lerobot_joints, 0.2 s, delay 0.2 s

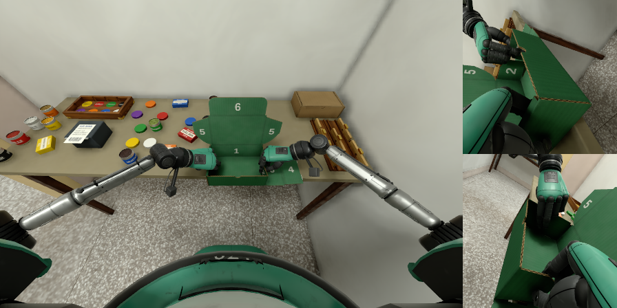R joints 26 47 -40 93 99 -57 -64, 422 -125 816, -5 29 -96, 23 94 27, 0, tips 12 42 122, 17 52 125, 7 45 62, -10 43 56, -22 42 51. L joints 30 49 -54 110 59 -40 -55, 445 88 817, 49 -1 -87, 0 100 -1, 5, tips 15 -37 123, 24 -58 124, 8 -58 124, -10 -43 54, -22 -42 50. Torso joints 298. Base. Head 0 49. Camera 104 0 1345, 60 0 -80, 0 -100 0
{"right_j1.pos": 26.1, "right_j2.pos": 46.7, "right_j3.pos": -40.5, "right_j4.pos": 93.3, "right_j5.pos": 99.5, "right_j6.pos": -57.4, "right_j7.pos": -64.0, "right_grip.pos": 0, "right_thumb_x.pos": 11.7, "right_thumb_y.pos": 42.1, "right_thumb_z.pos": 122.0, "right_index_x.pos": 17.1, "right_index_y.pos": 51.6, "right_index_z.pos": 125.5, "right_middle_x.pos": 6.5, "right_middle_y.pos": 44.7, "right_middle_z.pos": 62.4, "right_ring_x.pos": -9.8, "right_ring_y.pos": 42.6, "right_ring_z.pos": 56.1, "right_little_x.pos": -21.8, "right_little_y.pos": 42.0, "right_little_z.pos": 50.8, "left_j1.pos": 30.0, "left_j2.pos": 49.3, "left_j3.pos": -54.3, "left_j4.pos": 109.9, "left_j5.pos": 58.5, "left_j6.pos": -39.8, "left_j7.pos": -55.3, "left_grip.pos": 5, "left_thumb_x.pos": 15.5, "left_thumb_y.pos": -37.4, "left_thumb_z.pos": 123.2, "left_index_x.pos": 24.1, "left_index_y.pos": -57.6, "left_index_z.pos": 124.0, "left_middle_x.pos": 8.5, "left_middle_y.pos": -57.7, "left_middle_z.pos": 124.3, "left_ring_x.pos": -9.9, "left_ring_y.pos": -43.5, "left_ring_z.pos": 54.1, "left_little_x.pos": -21.8, "left_little_y.pos": -41.9, "left_little_z.pos": 50.4, "t1.pos": 297.6, "forward.pos": 0.0, "left.pos": 0.0, "turn_left.pos": 0.0, "pan.pos": 0.0, "tilt.pos": 48.9}

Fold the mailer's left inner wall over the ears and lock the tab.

{"right_j1.pos": 25.8, "right_j2.pos": 46.0, "right_j3.pos": -40.8, "right_j4.pos": 91.7, "right_j5.pos": 99.6, "right_j6.pos": -57.6, "right_j7.pos": -65.2, "right_grip.pos": 0, "right_thumb_x.pos": 18.6, "right_thumb_y.pos": 65.8, "right_thumb_z.pos": 110.7, "right_index_x.pos": 23.3, "right_index_y.pos": 21.2, "right_index_z.pos": 109.3, "right_middle_x.pos": 6.5, "right_middle_y.pos": 44.8, "right_middle_z.pos": 62.3, "right_ring_x.pos": -9.9, "right_ring_y.pos": 42.7, "right_ring_z.pos": 56.0, "right_little_x.pos": -21.4, "right_little_y.pos": 41.3, "right_little_z.pos": 51.0, "left_j1.pos": 30.4, "left_j2.pos": 48.7, "left_j3.pos": -54.7, "left_j4.pos": 109.0, "left_j5.pos": 58.6, "left_j6.pos": -40.7, "left_j7.pos": -55.4, "left_grip.pos": 12, "left_thumb_x.pos": 15.5, "left_thumb_y.pos": -35.5, "left_thumb_z.pos": 123.3, "left_index_x.pos": 24.2, "left_index_y.pos": -60.8, "left_index_z.pos": 124.0, "left_middle_x.pos": 8.6, "left_middle_y.pos": -60.7, "left_middle_z.pos": 124.3, "left_ring_x.pos": -10.0, "left_ring_y.pos": -43.4, "left_ring_z.pos": 55.1, "left_little_x.pos": -21.3, "left_little_y.pos": -41.9, "left_little_z.pos": 50.6, "t1.pos": 297.0, "forward.pos": 0.0, "left.pos": 0.1, "turn_left.pos": 0.0, "pan.pos": -0.2, "tilt.pos": 48.9}
